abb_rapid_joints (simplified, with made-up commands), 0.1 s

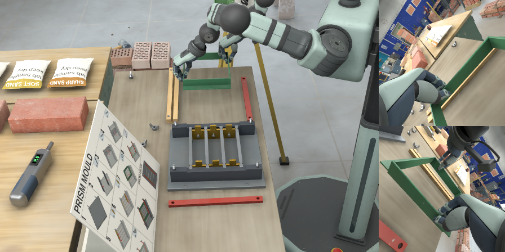R joints 136 -2 47 118 34 13 1, 453 25 92, 1 -2 -100, 92 39 0, 0, tips 13 34 103, 18 43 106, 2 44 105, -10 45 101. L joints 120 24 54 100 66 14 5, 566 179 92, 0 0 -100, -92 -38 0, 0, tips 13 -34 104, 17 -44 105, 5 -44 104, -11 -44 103. Torso joints 721. Base. Camera -108 1526 1065, 34 -70 -63, -91 -41 -5
T_ROB_R: MoveAbsJ [136.3,-1.8,47.1,117.5,34.2,12.8,0.6], v10, fine, tool0;
T_ROB_R: g_MoveTo 0.0;
T_ROB_R: Set_thumb [12.8,34.0,103.5];
T_ROB_R: Set_index [17.9,43.2,105.6];
T_ROB_R: Set_middle [1.6,44.1,105.0];
T_ROB_R: Set_ring [-10.0,44.7,101.3];
T_ROB_L: MoveAbsJ [120.1,23.9,53.7,100.0,65.7,14.1,5.3], v10, fine, tool0;
T_ROB_L: g_MoveTo 0.0;
T_ROB_L: Set_thumb [12.8,-34.3,104.3];
T_ROB_L: Set_index [17.4,-43.9,104.9];
T_ROB_L: Set_middle [4.9,-44.3,104.4];
T_ROB_L: Set_ring [-11.1,-43.8,103.0];
Set_torso [721.3];
Set_base [0.0,0.0,0.0];

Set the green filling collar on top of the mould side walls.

T_ROB_R: MoveAbsJ [138.3,-5.6,49.6,109.1,39.4,3.4,7.3], v400, fine, tool0;
T_ROB_R: Set_thumb [18.8,70.5,78.5];
T_ROB_R: Set_index [14.8,18.6,90.8];
T_ROB_R: Set_middle [4.3,32.2,97.8];
T_ROB_R: Set_ring [-9.4,39.9,99.0];
T_ROB_L: MoveAbsJ [120.4,23.8,54.2,88.3,59.7,8.0,-12.1], v500, fine, tool0;
T_ROB_L: Set_thumb [19.8,-74.1,76.6];
T_ROB_L: Set_index [16.0,-22.3,92.3];
T_ROB_L: Set_middle [4.3,-33.3,97.6];
T_ROB_L: Set_ring [-9.1,-34.0,98.1];
Set_torso [720.3];
Set_base [-0.1,0.0,0.0];
